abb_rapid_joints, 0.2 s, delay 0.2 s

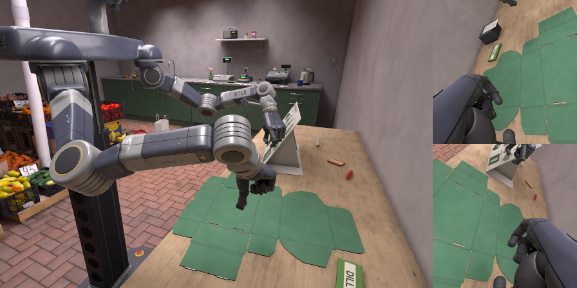R joints 35 65 -53 56 86 -85 -65, 598 -194 171, 2 7 -100, 26 96 7, 31, tips 16 15 107, 16 78 108, 6 44 75, -10 40 66, -22 39 59. L joints 38 63 -54 63 81 -80 -53, 602 203 171, 3 -6 -100, -44 90 -7, 25, tips 16 -19 108, 16 -75 108, 6 -44 73, -10 -40 65, -21 -39 59. Torso joints 631. Base. Camera 672 -700 503, -29 89 -34, 95 31 1
T_ROB_R: MoveAbsJ [34.9,65.1,-53.2,55.8,85.7,-84.9,-65.0], vmax, fine, tool0;
T_ROB_R: g_MoveTo 30.6;
T_ROB_R: Set_thumb [15.9,15.4,107.3];
T_ROB_R: Set_index [16.1,78.3,107.6];
T_ROB_R: Set_middle [6.3,43.7,74.6];
T_ROB_R: Set_ring [-10.0,40.2,66.3];
T_ROB_R: Set_little [-21.6,38.7,59.3];
T_ROB_L: MoveAbsJ [38.4,62.5,-53.5,62.5,80.5,-79.9,-53.3], vmax, fine, tool0;
T_ROB_L: g_MoveTo 25.1;
T_ROB_L: Set_thumb [15.7,-19.2,107.5];
T_ROB_L: Set_index [16.2,-74.9,107.7];
T_ROB_L: Set_middle [6.1,-43.7,73.1];
T_ROB_L: Set_ring [-9.7,-40.2,64.9];
T_ROB_L: Set_little [-21.2,-39.4,58.6];
Set_torso [631.1];
Set_base [0.0,0.0,0.0];

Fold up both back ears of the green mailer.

T_ROB_R: MoveAbsJ [35.1,65.6,-53.1,56.0,86.0,-85.3,-64.5], vmax, fine, tool0;
T_ROB_R: g_MoveTo 31.0;
T_ROB_R: Set_thumb [16.0,15.5,107.6];
T_ROB_R: Set_index [16.2,78.4,107.6];
T_ROB_R: Set_middle [6.3,43.0,74.6];
T_ROB_R: Set_ring [-9.4,40.3,66.0];
T_ROB_R: Set_little [-21.4,38.7,59.2];
T_ROB_L: MoveAbsJ [38.3,63.1,-53.3,62.7,80.7,-80.4,-52.8], vmax, fine, tool0;
T_ROB_L: g_MoveTo 30.5;
T_ROB_L: Set_thumb [15.6,-15.2,107.3];
T_ROB_L: Set_index [15.7,-78.2,107.9];
T_ROB_L: Set_middle [6.1,-43.9,73.9];
T_ROB_L: Set_ring [-9.7,-40.2,65.9];
T_ROB_L: Set_little [-21.3,-39.4,59.6];
Set_torso [589.1];
